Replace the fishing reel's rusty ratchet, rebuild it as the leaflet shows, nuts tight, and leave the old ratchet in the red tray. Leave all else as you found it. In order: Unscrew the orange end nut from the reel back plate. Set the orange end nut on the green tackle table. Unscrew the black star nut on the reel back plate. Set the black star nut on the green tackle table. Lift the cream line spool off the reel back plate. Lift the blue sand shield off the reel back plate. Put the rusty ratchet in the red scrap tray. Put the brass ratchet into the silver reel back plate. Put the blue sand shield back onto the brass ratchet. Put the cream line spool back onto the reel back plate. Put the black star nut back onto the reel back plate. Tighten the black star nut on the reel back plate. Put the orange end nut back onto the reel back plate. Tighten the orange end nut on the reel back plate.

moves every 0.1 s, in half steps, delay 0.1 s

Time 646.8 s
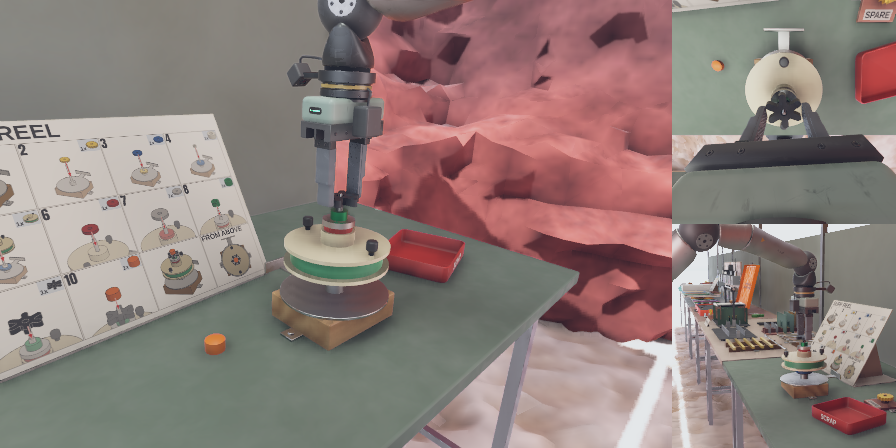C519 R502538385500600500562500579049e584460353

R509460501500502500500
R520470505500504500500
R538490510500510500500
R556510514500516500500
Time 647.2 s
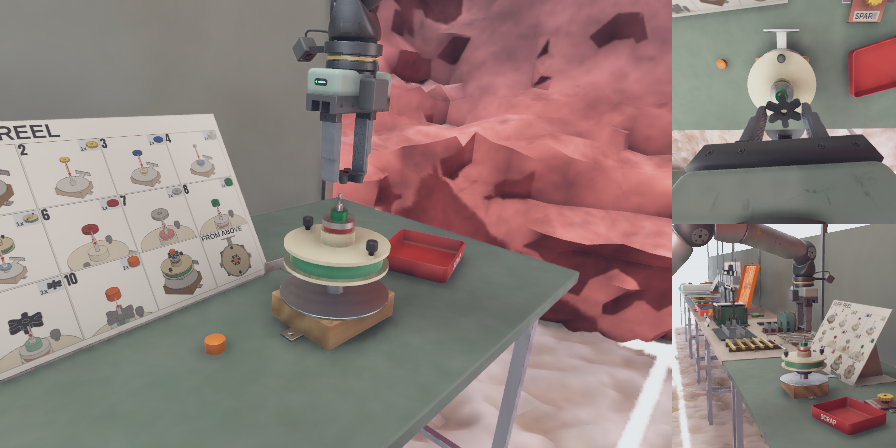C519 R505531386500600500564500577049e588457350

R573532517498520499500
R583552520498522499500
R587572521500522500500e554494503
R588584519500524500500
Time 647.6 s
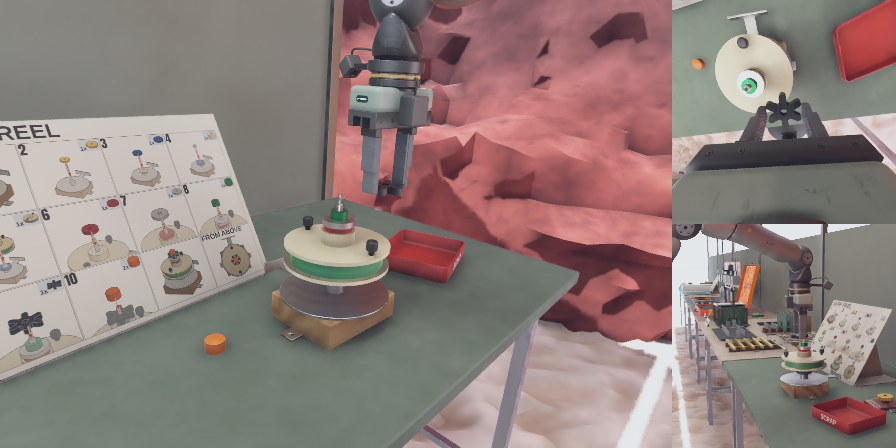C519 R522540390500600500575500566049e599454350

R589592522500524500500
R589594522500524500500
R586594520500522500500
R577594519500520500500
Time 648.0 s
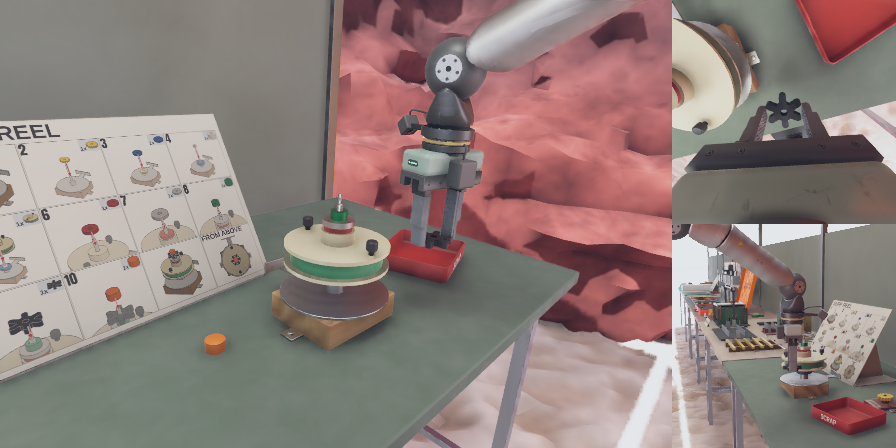C519 R541560395500600500586500551049e607456353

R563586516500518500500
R545570510502512501500
R528552504502508501500
R512534503
